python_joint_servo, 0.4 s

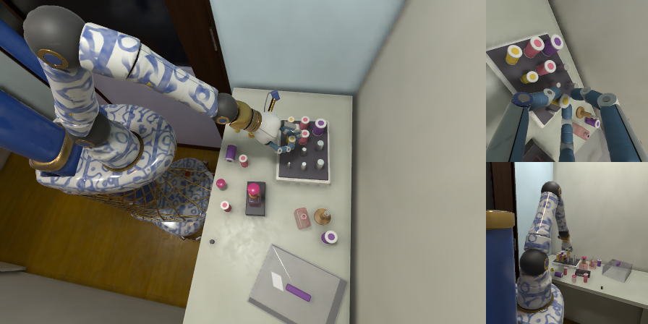R joints -1 24 -1 116 -4 -7 65, 651 2 164, 73 0 -68, 35 -86 37, 21, tips 0 -19 146, 13 8 145, -18 10 147. Torso joints 525. Base. Camera 578 -327 831, -11 35 -93, 99 3 -10
arm.servo_j([-0.026, 0.418, -0.025, 2.020, -0.076, -0.116, 1.128])
arm.gripper.move(0.021)
arm.move_thumb(0.000, -0.019, 0.146)
arm.move_index(0.013, 0.008, 0.145)
arm.move_middle(-0.018, 0.010, 0.147)
torso.move(0.525)
base.move(0.000, 0.000, 0.000)

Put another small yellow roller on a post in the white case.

arm.servo_j([-0.037, 0.431, -0.037, 2.028, -0.070, -0.137, 1.124])
arm.gripper.move(0.005)
arm.move_thumb(0.000, -0.016, 0.145)
arm.move_index(0.013, 0.007, 0.145)
arm.move_middle(-0.014, 0.006, 0.145)
